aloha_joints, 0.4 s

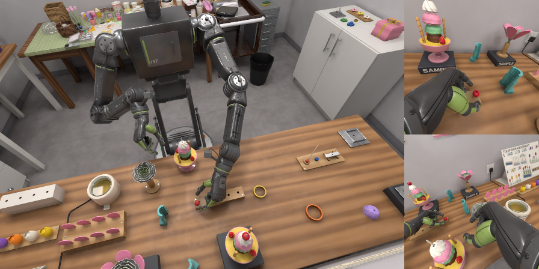R joints 27 27 -39 130 1 -92 105, 489 -104 177, 48 51 -71, 73 -68 0, 18, tips 15 24 125, 15 71 126, 6 43 74, -10 40 66, -21 39 60. L joints 65 12 -79 39 105 -23 17, 689 7 48, 0 -71 -70, -100 0 0, 28, tips 15 -17 124, 15 -76 125, 6 -44 74, -10 -40 66, -21 -39 60. Torso joints 456. Base. Camera 973 -14 820, -61 11 -79, 25 97 -6
[1.127, 0.218, -1.380, 0.689, 1.839, -0.404, 0.299, 0.29, 0.015, -0.017, 0.124, 0.015, -0.076, 0.125, 0.006, -0.044, 0.074, -0.010, -0.040, 0.066, -0.021, -0.039, 0.060, 0.476, 0.471, -0.683, 2.274, 0.011, -1.606, 1.830, 0.18, 0.015, 0.024, 0.125, 0.015, 0.071, 0.126, 0.006, 0.043, 0.074, -0.010, 0.040, 0.066, -0.021, 0.039, 0.060, 0.456, 0.000, 0.000, 0.000]

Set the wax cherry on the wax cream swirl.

[1.114, 0.166, -1.346, 0.616, 1.857, -0.412, 0.237, 0.07, 0.016, -0.030, 0.124, 0.016, -0.062, 0.125, 0.006, -0.044, 0.073, -0.010, -0.040, 0.066, -0.021, -0.039, 0.059, 0.476, 0.471, -0.683, 2.274, 0.010, -1.606, 1.830, 0.19, 0.015, 0.024, 0.125, 0.015, 0.070, 0.126, 0.006, 0.043, 0.074, -0.010, 0.040, 0.066, -0.022, 0.039, 0.059, 0.456, 0.000, 0.000, 0.000]
